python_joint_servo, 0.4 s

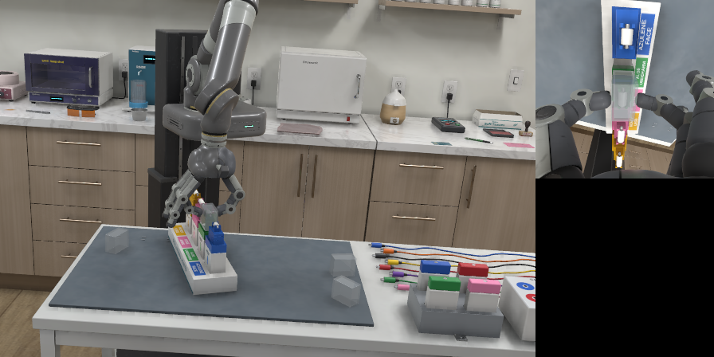R joints 3 37 -27 108 10 46 49, 531 -227 155, -1 -4 -100, -23 -97 4, 31, tips 0 -30 158, 30 95 176, 0 24 160, -30 95 176. Torso joints 891. Base. Camera 1775 -869 697, -80 52 -30, 53 85 6
arm.servo_j([0.050, 0.640, -0.470, 1.891, 0.167, 0.806, 0.860])
arm.gripper.move(0.031)
arm.move_thumb(0.000, -0.030, 0.158)
arm.move_index(0.030, 0.095, 0.176)
arm.move_middle(0.000, 0.024, 0.160)
arm.move_ring(-0.030, 0.095, 0.176)
torso.move(0.891)
base.move(0.000, 0.000, 0.000)

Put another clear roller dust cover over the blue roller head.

arm.servo_j([-0.007, 0.565, -0.512, 1.852, 0.074, 0.934, 0.875])
arm.gripper.move(0.048)
arm.move_thumb(0.000, -0.038, 0.158)
arm.move_index(0.030, 0.116, 0.164)
arm.move_middle(0.000, 0.034, 0.160)
arm.move_ring(-0.030, 0.113, 0.167)
